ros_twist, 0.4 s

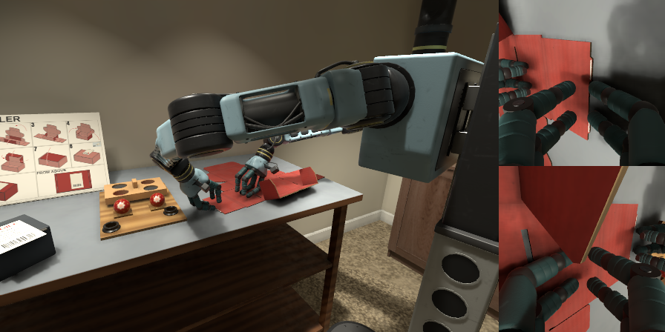R 491 138 21, 1 62 -79, 1 79 62, 9, tips 18 -11 130, 19 14 131, -19 13 131, -19 -11 130. L 491 270 24, -1 -61 -79, 1 79 -61, 12, tips 18 14 131, 19 -14 131, -19 -14 131, -19 14 131. Base. Camera -147 684 385, 71 -63 -30, -66 -75 2

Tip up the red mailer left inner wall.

right_twist: {linear: {x: 0.000, y: 0.000, z: 0.000}, angular: {x: 0.00, y: 0.00, z: 0.00}}
right_gripper: {position: 0.013}
right_thumb: {thumb_x: 0.000, thumb_y: -0.006, thumb_z: 0.000}
right_index: {index_x: 0.000, index_y: 0.000, index_z: 0.000}
right_middle: {middle_x: 0.000, middle_y: 0.000, middle_z: 0.000}
right_ring: {ring_x: 0.000, ring_y: -0.006, ring_z: 0.001}
left_twist: {linear: {x: 0.000, y: -0.031, z: 0.001}, angular: {x: 0.00, y: 0.00, z: 0.00}}
left_gripper: {position: 0.012}
left_thumb: {thumb_x: 0.000, thumb_y: 0.000, thumb_z: 0.000}
left_index: {index_x: 0.000, index_y: 0.000, index_z: 0.000}
left_middle: {middle_x: 0.000, middle_y: 0.000, middle_z: 0.000}
left_ring: {ring_x: 0.000, ring_y: 0.000, ring_z: 0.000}
cmd_vel: {linear: {x: 0.000, y: 0.000}, angular: {z: 0.000}}
